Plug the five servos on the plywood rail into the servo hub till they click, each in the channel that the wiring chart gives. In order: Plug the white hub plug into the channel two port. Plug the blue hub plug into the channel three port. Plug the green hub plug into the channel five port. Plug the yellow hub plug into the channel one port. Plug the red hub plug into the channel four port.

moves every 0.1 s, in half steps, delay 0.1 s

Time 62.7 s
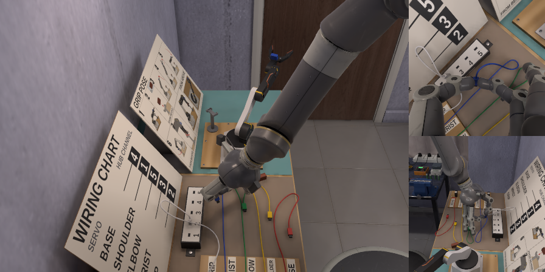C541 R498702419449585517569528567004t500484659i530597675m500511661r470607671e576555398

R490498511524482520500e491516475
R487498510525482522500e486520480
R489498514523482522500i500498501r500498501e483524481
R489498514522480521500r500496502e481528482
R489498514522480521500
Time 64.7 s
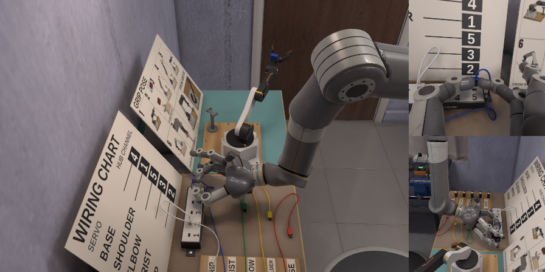C541 R484705431406531515515497599004t500484659i530591678m500511661r470591678e557589391

Ri500502499r500502499
R500500500
R502506499497498499500
R502512499497498497500
R500512500
R500510500
R503508501
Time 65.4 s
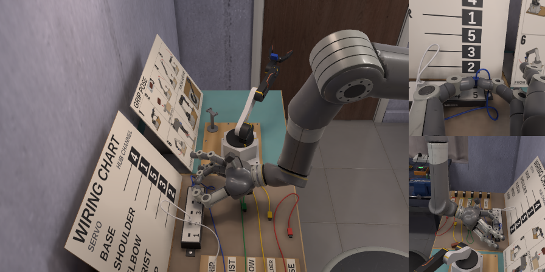C541 R484707430406532514514498599004t500484659i530593677m500511661r470593677e556591392

R501506502
hold
Rt500511494i500501500m500484491r500501499
Rt500509494m500487492r500501500
Rt500511493m500484490
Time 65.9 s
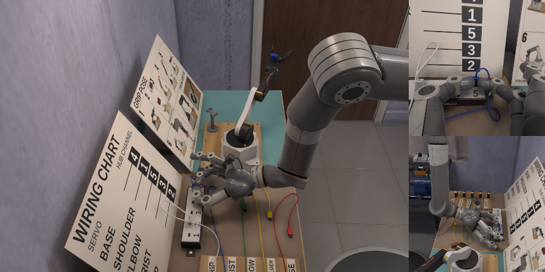C541 R484708430406532514514498599004t500484659i530594677m500511661r470593677e556591393

R500502500t500510494i500499500m500486491r500499500
R500506500m500485491r500499500
R500510500t500512493m500483490
R500512500t500513492i500501500m500480488r500501500
R500514500t500515491m500478486
R500516500t500516490m500476484r500501500
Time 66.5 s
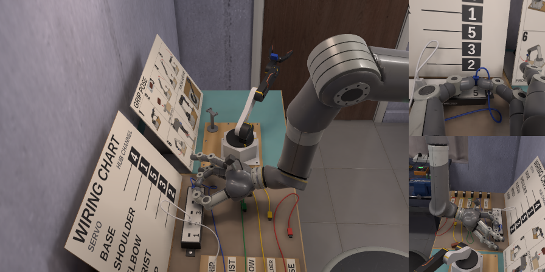C541 R484709430406532514514498599004t500484659i530594676m500511661r470594676e555593393

R500516500t500518489m500474482
Rt500518488
hold
hold
hold
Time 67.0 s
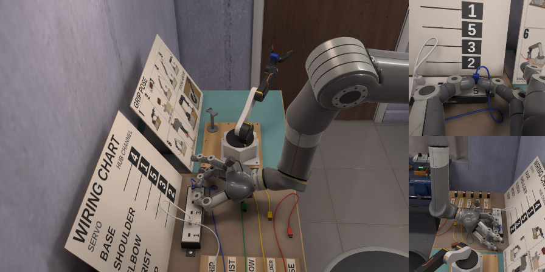C541 R484711430406532514514498599004t500484659i530594677m500511661r470595676e555594393

hold
hold
hold
R500506500
hold
